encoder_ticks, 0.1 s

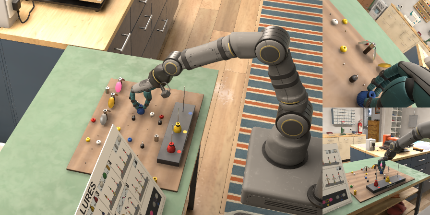R joints 4 17 -1 106 9 21 -12, 551 -22 42, 0 0 -100, 100 0 0, 11, tips 13 27 105, 20 51 106, 6 51 105. Torso joints 447. Base. Camera 215 1253 1232, 15 -72 -67, -97 -23 3
2095,2237,2035,3255,2147,2285,1912,11,13,27,105,20,51,106,6,51,105,447,0,0,2048

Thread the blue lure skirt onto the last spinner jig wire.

2117,2157,2046,3268,2164,2355,1871,0,13,31,104,20,49,105,5,50,104,448,0,0,2048
